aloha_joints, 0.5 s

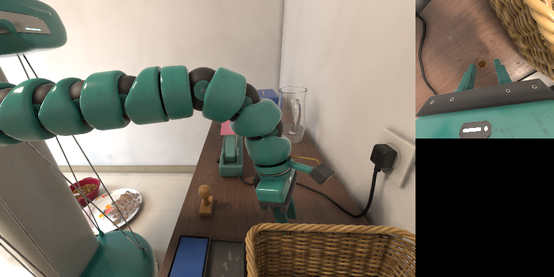R joints 23 30 -17 0 -9 -26 -145, 850 -194 49, 25 -11 -96, -39 -92 1, 42. Torso joints 611. Camera 762 -499 402, -18 88 -44, 98 15 -10
[0.408, 0.531, -0.299, -0.002, -0.152, -0.453, -2.538, 0.38, 0.611]

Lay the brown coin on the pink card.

[0.294, 0.517, -0.229, -0.002, -0.169, -0.437, -2.537, 0.38, 0.611]
